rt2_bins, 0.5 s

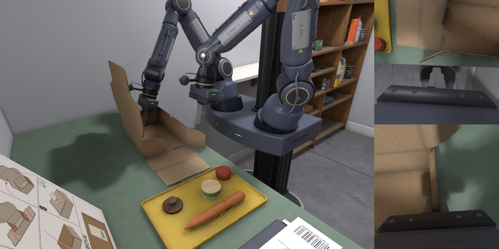R 473 -235 802, 39 -2 -92, -6 -100 0, 9. L 351 37 874, 19 -1 -98, -4 -100 0, 0. Base. Camera 768 624 1205, -47 -77 -43, -83 55 -6

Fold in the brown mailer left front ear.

0 128 128 128 128 128 128 237 144 152 82 129 129 128 255 128 128 128
